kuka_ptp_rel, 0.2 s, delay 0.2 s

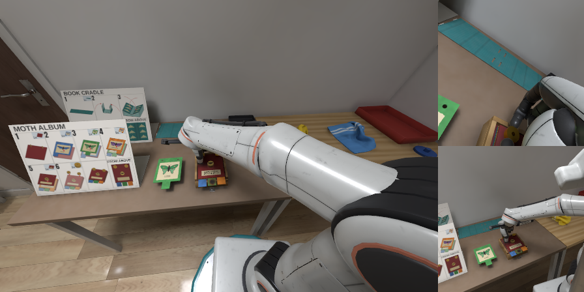R joints -40 -6 123 -50 47 52, 486 267 58, 0 -2 -100, 100 0 0, 10, tips 27 44 154, 25 87 155, 9 64 89, -14 60 80, -31 59 72. Torso joints 304. Base. Camera 22 162 594, 71 4 -70, 6 -100 0

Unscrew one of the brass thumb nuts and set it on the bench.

GRIP(10.1)
SET_thumb({thumb_x 0.4, thumb_y -1.5, thumb_z -0.8})
SET_index({index_x 0.2, index_y 1.4, index_z -0.6})
